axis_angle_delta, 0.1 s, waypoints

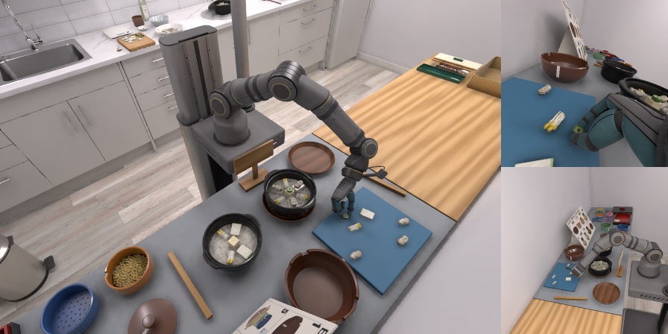R 563 76 27, 48 -13 -86, -26 -97 0, 7, tips 13 24 105, 13 51 106, 5 36 62. Base. Camera 748 -408 727, -56 40 -72, 62 79 -5

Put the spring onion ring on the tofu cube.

position: 0.0 0.0 1.5; rotation: 0.37 -0.31 -0.88 0.5; gripper: 0.0; thumb: 0.0 0.3 -0.1; index: 0.1 -0.5 -0.2; middle: 0.0 0.0 -0.2
base: 0.1 0.0 0.0
